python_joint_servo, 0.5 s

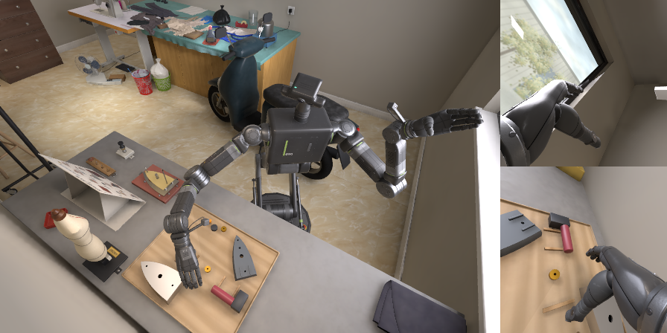R joints 44 56 -13 74 69 -75 -23, 552 -493 82, 0 1 -100, 96 29 0, 96, tips 15 -21 118, 21 114 119, 4 115 120, -13 115 116, -28 112 96. L joints 70 31 0 131 -3 -64 90, 412 309 663, 84 -32 44, 0 -81 -59, 96, tips 15 12 123, 21 -106 124, 4 -106 125, -13 -107 122, -28 -104 102. Torso joints 245. Base. Camera 928 -338 1088, -67 8 -74, 9 100 3
right.servo_j([0.776, 0.969, -0.235, 1.285, 1.205, -1.312, -0.396])
right.gripper.move(0.096)
right.move_thumb(0.015, -0.021, 0.118)
right.move_index(0.021, 0.114, 0.119)
right.move_middle(0.004, 0.115, 0.120)
right.move_ring(-0.013, 0.115, 0.116)
right.move_little(-0.028, 0.112, 0.096)
left.servo_j([1.221, 0.543, -0.007, 2.292, -0.048, -1.119, 1.579])
left.gripper.move(0.096)
left.move_thumb(0.015, 0.012, 0.123)
left.move_index(0.021, -0.106, 0.124)
left.move_middle(0.004, -0.106, 0.125)
left.move_ring(-0.013, -0.107, 0.122)
left.move_little(-0.028, -0.104, 0.102)
torso.move(0.245)
base.move(0.000, 0.000, 0.000)

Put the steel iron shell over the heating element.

right.servo_j([0.786, 0.982, -0.243, 1.254, 0.971, -1.249, -0.027])
right.move_index(0.021, 0.115, 0.119)
right.move_middle(0.004, 0.116, 0.120)
right.move_ring(-0.013, 0.116, 0.116)
right.move_little(-0.028, 0.113, 0.096)
